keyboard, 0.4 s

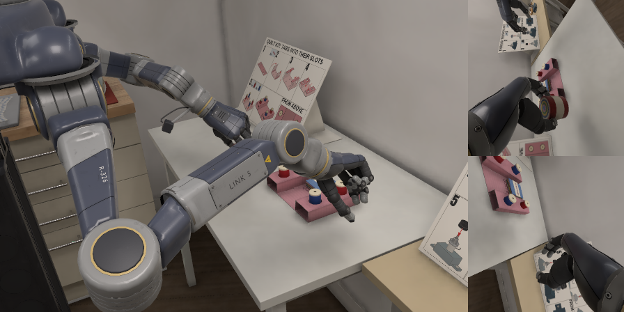R 179 478 678, 43 88 -18, 52 -8 85, 39, tips 15 20 124, 23 74 126, 6 74 125, -10 41 65, -21 39 60. L -28 507 1011, 34 87 36, -73 0 69, 49, tips 15 -13 124, 24 -77 125, 6 -77 125, -10 -42 57, -22 -42 51. Base. Camera 1391, -4 46 89, 100 10 0

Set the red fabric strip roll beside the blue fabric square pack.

R> x1 L> d91 r1 s45 q17 x15
